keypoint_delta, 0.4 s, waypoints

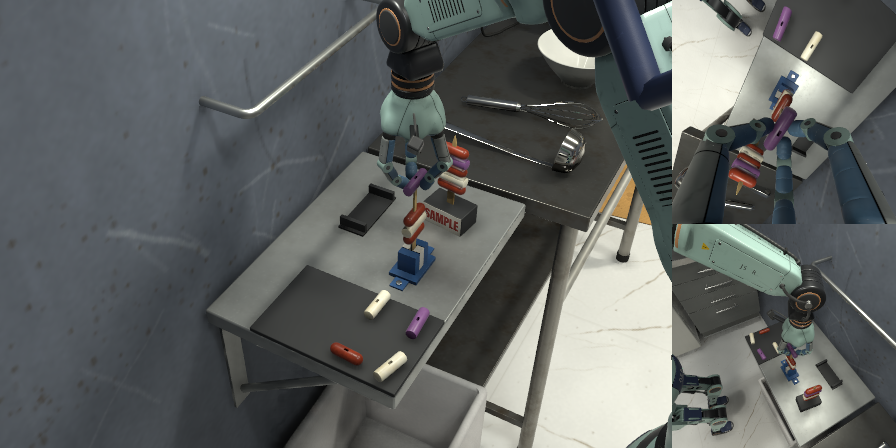R 87 728 953, 2 100 -3, -85 3 53, 16, tips 0 -21 146, 12 7 145, -11 7 145. Base. Camera 1718, -2 65 76, 100 4 0

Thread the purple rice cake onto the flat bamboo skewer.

R499539500487500507513500492t500505499i502497500m500496499
